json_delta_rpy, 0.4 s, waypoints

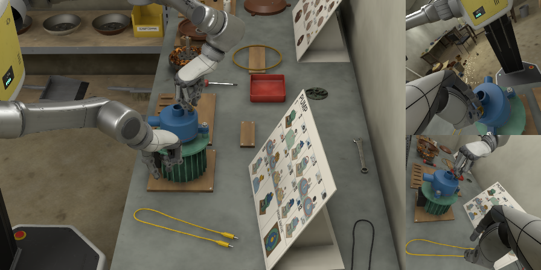R 582 -327 225, 0 0 -100, 71 70 0, 9, tips 16 32 134, 17 69 136, 7 47 81, -11 44 71. L 630 -50 237, 0 0 -100, 87 49 0, 2, tips 17 -41 134, 26 -61 136, 7 -59 136, -11 -45 64. Base. Camera 798 -1569 1246, -7 80 -59, 100 6 -4

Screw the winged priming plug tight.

{"right": {"position": {"x": 0.1, "y": -0.7, "z": -0.4}, "rotation": {"roll": 0.0, "pitch": -0.1, "yaw": -0.4}, "thumb": {"thumb_x": -0.1, "thumb_y": 0.2, "thumb_z": 0.0}, "index": {"index_x": 0.7, "index_y": 0.6, "index_z": 0.0}, "middle": {"middle_x": 0.0, "middle_y": 0.0, "middle_z": 0.1}, "ring": {"ring_x": 0.0, "ring_y": 0.1, "ring_z": -0.6}}, "left": {"position": {"x": 0.7, "y": -0.8, "z": -0.1}, "rotation": {"roll": 0.2, "pitch": -0.1, "yaw": 0.0}, "grip": 0.15, "thumb": {"thumb_x": -1.0, "thumb_y": 5.2, "thumb_z": 0.1}, "index": {"index_x": -0.5, "index_y": -8.7, "index_z": -0.9}, "middle": {"middle_x": 0.0, "middle_y": -7.4, "middle_z": -1.0}, "ring": {"ring_x": 0.0, "ring_y": 1.0, "ring_z": 5.0}}, "base": {"forward": -0.2, "left": 0.0, "turn_left": 0.0}}
